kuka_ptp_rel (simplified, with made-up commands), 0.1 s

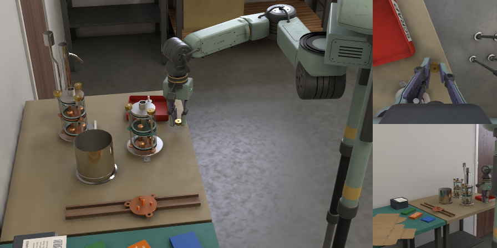R joints 73 91 -94 117 -91 86 -44, 645 -110 37, -1 0 -100, -100 3 1, 20. Torso joints 580. Base. Camera 267 1300 1026, 20 -80 -57, -97 -24 0

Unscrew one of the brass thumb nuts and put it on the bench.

PTP_REL {A1 -0.03, A2 -0.27, A3 -0.56, A4 -0.06, A5 -0.50, A6 -0.38, A7 0.01}
GRIP(16.0)
